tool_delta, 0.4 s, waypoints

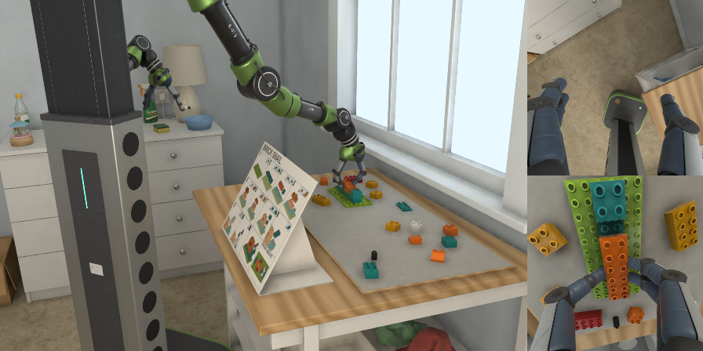R 275 581 1700, -11 99 -2, -97 -12 -21, 25, tips 0 -19 143, 12 23 146, -12 23 145. L -397 328 1961, 0 98 21, 96 6 -27, 126, tips 0 75 145, 12 -74 147, -12 -74 147. Base. Camera 634, -1 30 95, 100 4 0

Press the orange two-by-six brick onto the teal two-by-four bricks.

R500502484499500500507t500497500i500503500m500503500 L502503500500500500500 B500500500
